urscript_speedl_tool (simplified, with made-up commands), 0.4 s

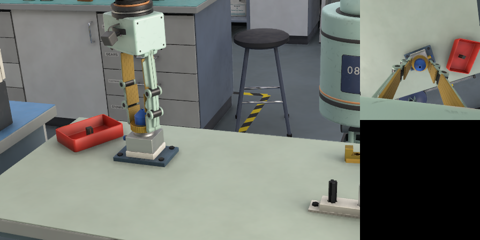R -117 508 1272, 0 100 0, -64 0 77, 59. Camera 608, -2 38 92, 100 6 0

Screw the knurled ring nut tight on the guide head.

speedl(in_tool([-0.001, 0.000, 0.000, -0.01, 0.00, 0.01]), a=5)
rq_move(186)
